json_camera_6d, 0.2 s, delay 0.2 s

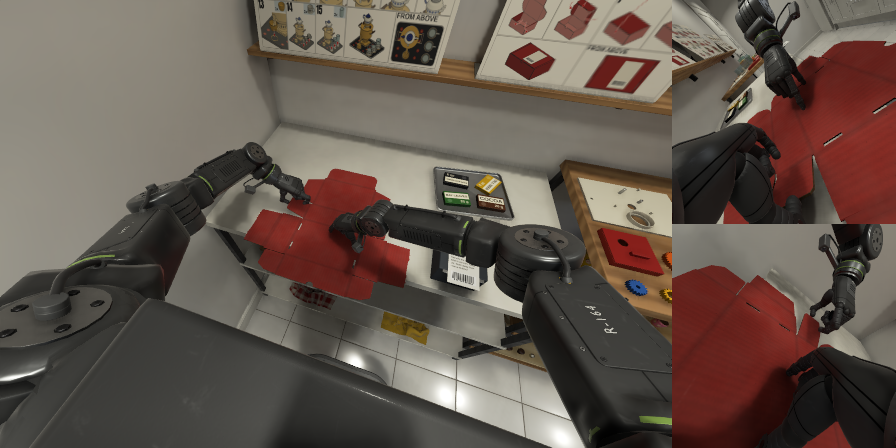R 20 44 735, -1 57 82, -78 -52 35, 60, tips 12 -11 103, 13 87 104, 5 37 62, -8 34 56, -18 33 50. L -130 -66 784, 9 58 81, -98 -7 16, 30, tips 12 -10 91, 13 -67 91, 5 -37 63, -8 -34 55, -18 -33 50. Base. Head 18 55. Camera 1419, 0 -57 -82
{"right": {"position": [0.020, 0.044, 0.735], "rotation": [-0.620, 0.643, -0.449, -0.784, -0.515, 0.345], "gripper": 0.060, "thumb": [0.012, -0.011, 0.103], "index": [0.013, 0.087, 0.104], "middle": [0.005, 0.037, 0.062], "ring": [-0.008, 0.034, 0.056], "little": [-0.018, 0.033, 0.050]}, "left": {"position": [-0.130, -0.066, 0.784], "rotation": [-0.147, 0.813, -0.564, -0.985, -0.066, 0.162], "gripper": 0.030, "thumb": [0.012, -0.010, 0.091], "index": [0.013, -0.067, 0.091], "middle": [0.005, -0.037, 0.063], "ring": [-0.008, -0.034, 0.055], "little": [-0.018, -0.033, 0.050]}, "base": [0.000, 0.000, 0.000], "head": [0.314, 0.960]}

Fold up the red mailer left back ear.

{"right": {"position": [0.021, 0.050, 0.741], "rotation": [-0.619, 0.642, -0.451, -0.785, -0.510, 0.351], "gripper": 0.045, "thumb": [0.013, 0.004, 0.107], "index": [0.014, 0.076, 0.107], "middle": [0.005, 0.037, 0.063], "ring": [-0.008, 0.034, 0.056], "little": [-0.018, 0.033, 0.051]}, "left": {"position": [-0.122, -0.073, 0.769], "rotation": [-0.147, 0.809, -0.569, -0.984, -0.061, 0.168], "gripper": 0.024, "thumb": [0.014, -0.014, 0.089], "index": [0.013, -0.068, 0.091], "middle": [0.005, -0.036, 0.063], "ring": [-0.008, -0.034, 0.055], "little": [-0.018, -0.033, 0.049]}, "base": [0.000, 0.000, 0.000], "head": [0.313, 0.960]}
